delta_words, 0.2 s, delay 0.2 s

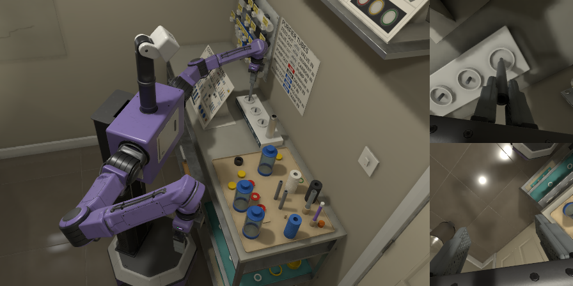R -17 966 554, 0 100 0, 34 0 94, 94. L 297 1180 1651, 0 100 -1, 43 1 90, 17. Base. Camera 1366, 5 72 70, 100 -7 0

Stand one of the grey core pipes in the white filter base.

R right 0 L left 1 down 5 close 17 B500500500
